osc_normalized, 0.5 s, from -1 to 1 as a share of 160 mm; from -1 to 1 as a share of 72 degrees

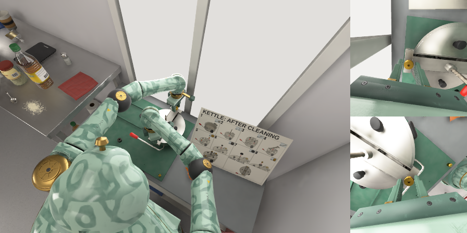R 417 151 120, 0 0 -100, -67 -74 0, 31. L 642 151 120, 1 0 -100, -99 12 -1, 31. Base. Camera 120 -118 966, 47 24 -85, 50 -87 2

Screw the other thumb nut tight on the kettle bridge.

[-0.003, 0.000, 0.004, -0.001, 0.000, 0.003, 0.67, 0.001, 0.005, 0.002, -0.001, 0.001, 0.003, 0.67, 0.000, 0.000, 0.000]
